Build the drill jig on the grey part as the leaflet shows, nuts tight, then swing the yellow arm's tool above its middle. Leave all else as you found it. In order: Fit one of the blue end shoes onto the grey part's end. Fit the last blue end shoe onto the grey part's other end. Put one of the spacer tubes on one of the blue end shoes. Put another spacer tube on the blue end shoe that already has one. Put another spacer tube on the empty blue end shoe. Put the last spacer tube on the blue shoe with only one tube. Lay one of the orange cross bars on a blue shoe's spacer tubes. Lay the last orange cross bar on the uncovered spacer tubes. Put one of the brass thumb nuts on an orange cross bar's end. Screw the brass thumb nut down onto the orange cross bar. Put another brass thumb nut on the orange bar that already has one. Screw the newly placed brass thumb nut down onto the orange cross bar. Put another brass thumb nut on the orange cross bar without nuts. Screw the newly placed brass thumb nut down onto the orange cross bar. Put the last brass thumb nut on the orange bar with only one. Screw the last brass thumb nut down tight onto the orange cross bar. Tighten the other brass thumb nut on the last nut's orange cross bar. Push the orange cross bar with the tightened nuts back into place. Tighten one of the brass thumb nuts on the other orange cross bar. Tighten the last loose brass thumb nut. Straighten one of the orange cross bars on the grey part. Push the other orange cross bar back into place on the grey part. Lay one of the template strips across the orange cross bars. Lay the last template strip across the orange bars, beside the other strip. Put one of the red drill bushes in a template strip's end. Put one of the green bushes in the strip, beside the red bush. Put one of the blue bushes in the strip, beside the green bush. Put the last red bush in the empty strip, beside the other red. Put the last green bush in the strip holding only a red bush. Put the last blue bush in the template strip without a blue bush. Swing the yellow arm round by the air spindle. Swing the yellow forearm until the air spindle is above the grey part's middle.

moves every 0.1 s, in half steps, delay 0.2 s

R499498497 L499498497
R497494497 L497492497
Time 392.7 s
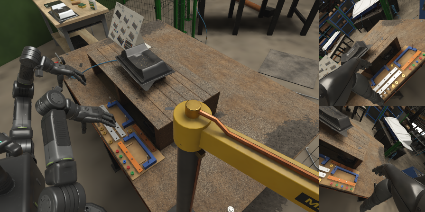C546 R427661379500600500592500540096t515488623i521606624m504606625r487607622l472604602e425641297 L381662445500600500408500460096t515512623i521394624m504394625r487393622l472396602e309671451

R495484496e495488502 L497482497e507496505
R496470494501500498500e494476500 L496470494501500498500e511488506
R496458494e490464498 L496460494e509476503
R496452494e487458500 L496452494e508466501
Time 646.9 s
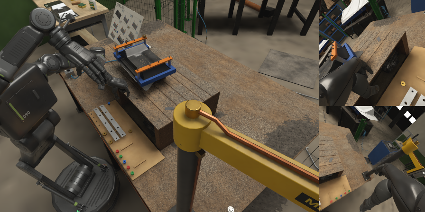C546 R431613399500600500594500466096t515488623i521606624m504606625r487607622l472604602e367593346 L434708462499600500403499476024t515480625i515427626m506456574r490460566l479461560e391678531

L491602454
L495606457501502498500
L499608468499506497500
L505610476499510497500
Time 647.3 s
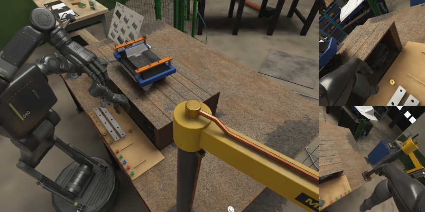C546 R431613399499600500594500466096t515488623i521606624m504606625r487607622l472604602e367593346 L433730453499600501403499476024t515480625i515427626m506456574r490460566l479461560e390692523

L512608492500512500500
L514608503500514500500
L512592509498512499500
L505568508498508499500
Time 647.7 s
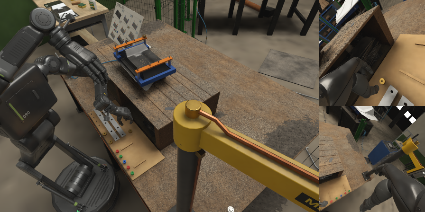C546 R431613399500600500594500466096t515488623i521606624m504606625r487607622l472604602e367593346 L435753451499600501401499483024t515480625i515427626m506456574r490460566l479461560e385698521

L503536503
hold
L500498500501500498500
hold
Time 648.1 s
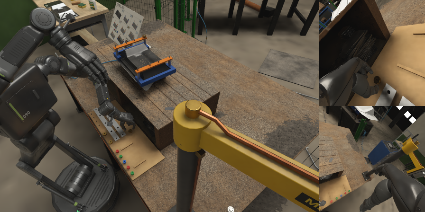C546 R431613399499600500594500466096t515488623i521606624m504606625r487607622l472604602e367593346 L436763452499600500401499487024t515480625i515427626m506456574r490460566l479461560e382700521

hold
L502508501
L504516501
L504522501
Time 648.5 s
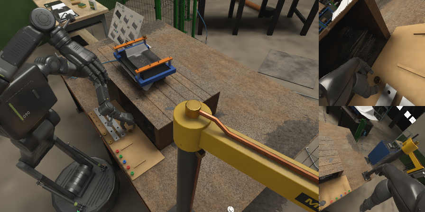C546 R431613399499600500594500466096t515488623i521606624m504606625r487607622l472604602e367593346 L436763452500600500401500487024t515480625i515427626m506456574r490460566l479461560e382700521

L502522501
L498514499
hold
hold
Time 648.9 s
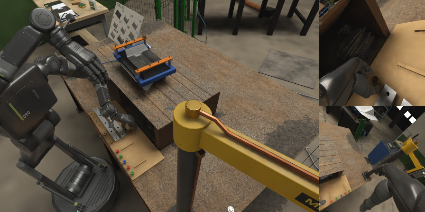C546 R431613399499600500594500466096t515488623i521606624m504606625r487607622l472604602e367593346 L437767452500600500401500487024t515480625i515427626m506456574r490460566l479461560e382701520

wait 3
L502498501
hold
hold
L499498497
hold
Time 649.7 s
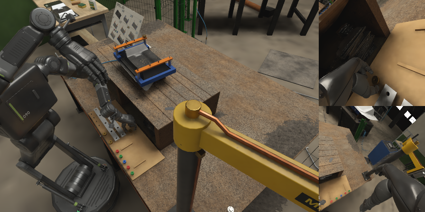C546 R431613399499600500594500466096t515488623i521606624m504606625r487607622l472604602e367593346 L437767452500600500401500487024t515480625i515427626m506456574r490460566l479461560e382701520

hold
L498500499
L498502499
L498504499
L499504497
L499504497
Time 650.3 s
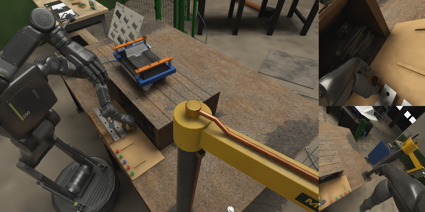C546 R431613399499600500594500466096t515488623i521606624m504606625r487607622l472604602e367593346 L437768452500600500401500487024t515480625i515427626m506456574r490460566l479461560e381701520

L498504499
L498504499
L498504499
L498498499
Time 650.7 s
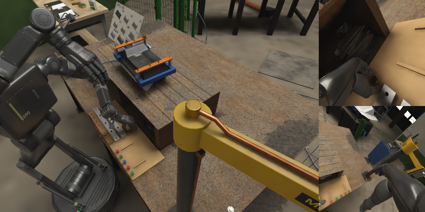C546 R431613399499600500594500466096t515488623i521606624m504606625r487607622l472604602e367593346 L437769452500600500401500487023t515480625i515427626m506456574r490460566l479461560e381702520

Li500499500
Li500499499
hold
hold
hold
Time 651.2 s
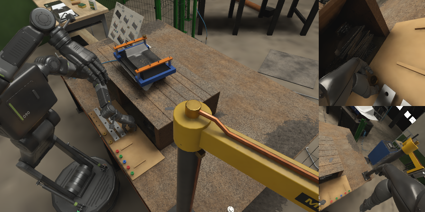C546 R431613399499600500594500466096t515488623i521606624m504606625r487607622l472604602e367593346 L437769452500600500401500487024t515480625i515427625m506456574r490460566l479461560e381702520

L496494499
L497492497
L497494497499500497500
hold
hold
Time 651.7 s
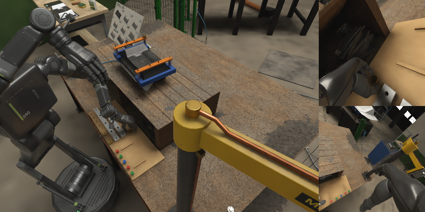C546 R431613399499600500594500466096t515488623i521606624m504606625r487607622l472604602e367593346 L437768452500600500401500487024t515480625i515426625m506456574r490460566l479461560e381702520

hold
Lt500494500i500503501
hold
Lt500495500i500504500
Lt500495500i500506500
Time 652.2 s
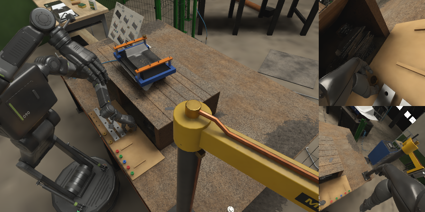C546 R431613399499600500594500466096t515488623i521606624m504606625r487607622l472604602e367593346 L437768452501600500401501487021t515477625i515427626m506456574r490460566l479461560e381702520

Lt500495500i500506500
Lt500495500i500505500
Lt500500499i500506500
Lt500496499i500505499l500500499
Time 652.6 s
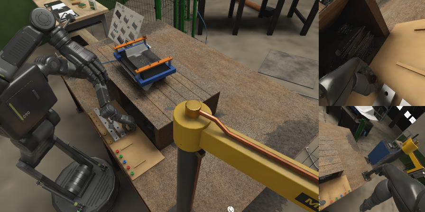C546 R431613399499600500594500466096t515488623i521606624m504606625r487607622l472604602e367593346 L437768452501600500401501487012t515472625i515433626m506456574r490460566l479461560e381702520

Lt501492497i501509497m500500497r500499498l500500498
Lt501487496i502511496r500500497l500500497
Lt501487497m500500497r500500497l501500497
Lm500500497r500500497
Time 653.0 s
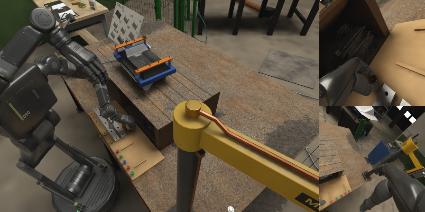C546 R431613399499600500594500466096t515488623i521606624m504606625r487607622l472604602e367593346 L437768452501600500401501487011t515472624i515436625m507456573r490460565l479461559e381702520

Lm500500497r500500497l501499498
Lm500500497r500500497l500500498
hold
L498496499m500500497r500500497l500500498
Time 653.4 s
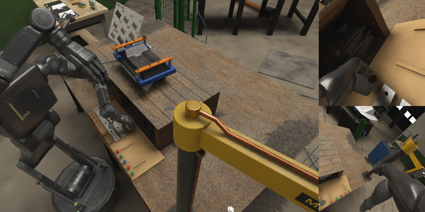C546 R431613399499600500594500466096t515488623i521606624m504606625r487607622l472604602e367593346 L437768452501600500401501487010t515471624i516435625m507456568r490460561l479460555e381702520

L498490499
L498484499m500500497r500499498l500499498
L499476497
L499470497m500499498r499499499l500499499
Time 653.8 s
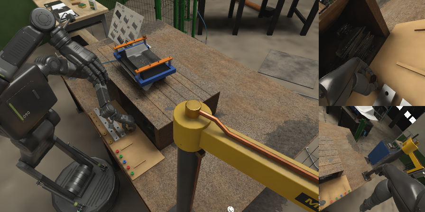C546 R431613399499600500594500466096t515488623i521606624m504606625r487607622l472604602e367593346 L437767452501600500401501487010t515470624i516435625m507456565r491460558l479460553e381701520

L498452499
L494434498500502500500
L485410499m500500499r500499499l500499499
L477394500501504503500e519460524
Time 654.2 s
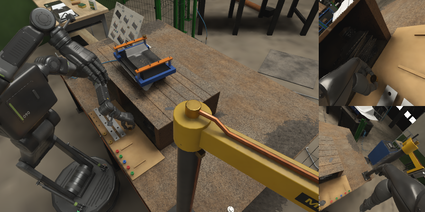C546 R431613399499600500594500466096t515488623i521606624m504606625r487607622l472604602e367593346 L437758452501600500401501487011t515470624i516435625m507455563r490459557l478459552e382699522

L473384509502502501500
L473386520502496501500r500498499
L482390536500488500500
L492394550499480502500
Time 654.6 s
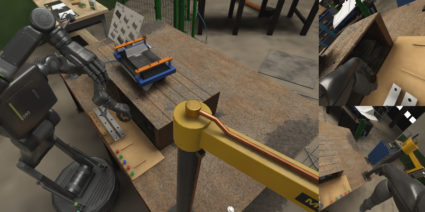C546 R431613399499600500594500466096t515488623i521606624m504606625r487607622l472604602e367593346 L432737454501600500401501488010t515470624i516435625m507455563r490458556l478458551e385691527

L504400563499474502500
L509404572502470501500e502426539
L514410578502466501500
L515412580502462501500
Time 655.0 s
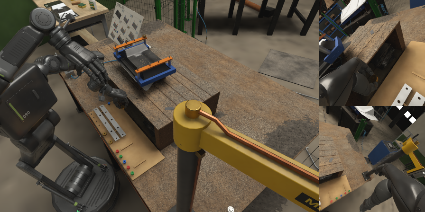C546 R431613399499600500594500466096t515488623i521606624m504606625r487607622l472604602e367593346 L432716466500600500404500472010t515470624i516435625m507455563r490457556l478458551e386678535

L514416582500462500500
L512416581500462500500
L507416584502460501500
L503418584502460501500
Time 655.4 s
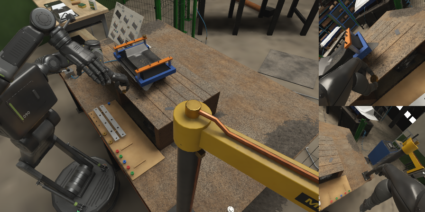C546 R431613399499600500594500466096t515488623i521606624m504606625r487607622l472604602e367594346 L435699483501600500415500447010t515470624i516435625m507455563r490457556l478458551e383661542

L498422587502460501500
L492424589500460500500e432354517
L485428592500460500500e421366507
L480434595500462500500
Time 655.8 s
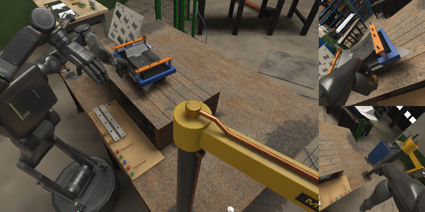C546 R431613399499600500594500466096t515488623i521606624m504606625r487607622l472604602e367594346 L435684501500600500433500426010t515470624i516435625m507455563r490457556l478458551e373636547

L474440599502466501500
L470446602500468500500
L466452603500470500500
L463458604502472501500
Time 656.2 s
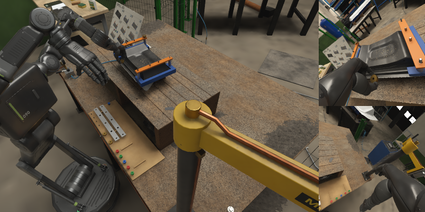C546 R431613399499600500594500466096t515488623i521606624m504606625r487607622l472604602e367593346 L430672521500600500454500411010t515470624i516435625m507455563r490457556l478458551e355617546

L461464605502472501500
L459468604502474501500
L457478604502476501500
L458486602502478501500
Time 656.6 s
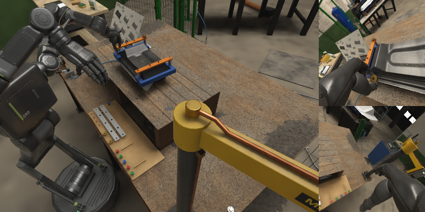C546 R431613399500600500594500466096t515488623i521606624m504606625r487607622l472604602e367593346 L423665543500600500472500404010t515470624i516435625m507455563r490457556l478458551e341611544

L465504581502482501500
L479516552502488501500
L491514524
L498504506
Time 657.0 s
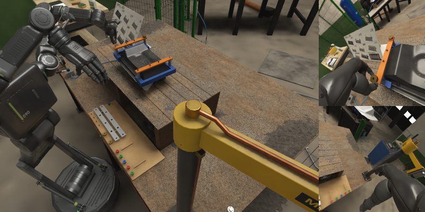C546 R431612399500600500594500466096t515488623i521606624m504606625r487607622l472604602e367593346 L416665560500600500484500401010t515470624i516435625m507455563r490457556l478458551e333610543

hold
hold
hold
hold
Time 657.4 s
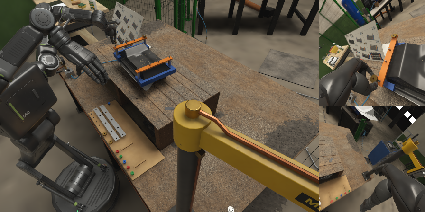C546 R431613399500600500594500466096t515488623i521606624m504606625r487607622l472604602e367593345 L415666561500600500485500401010t515470624i516435625m507455563r490457556l478458551e333610543

hold
L503498497
hold
L501498496
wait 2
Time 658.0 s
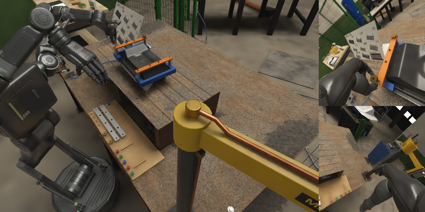C546 R431613399500600500594500466096t515488623i521606624m504606625r487607622l472604602e367593346 L416666561499600500485500401010t515470624i516435625m507455563r490457556l478458551e333611543

L500500496
L500504496501500498500
L500508496
L500510496
L500510496501500498500
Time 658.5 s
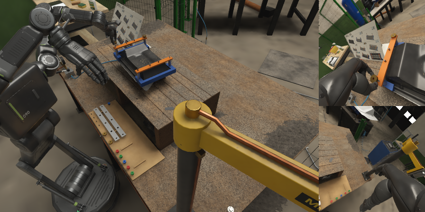C546 R431612399500600500594500466096t515488623i521606624m504606625r487607622l472604602e367593346 L415668561500600501485501401010t515470624i516435625m507455563r490457556l478458551e333611543

L501510498
L501510498
L501510496
L500510496
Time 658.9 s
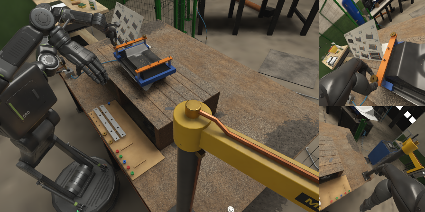C546 R431612399500600500594500466096t515488623i521606624m504606625r487607622l472604602e367593346 L416670561501600501485501401010t515470624i516435625m507455563r490457556l478458551e333611543

L499510497
L499506497
hold
hold
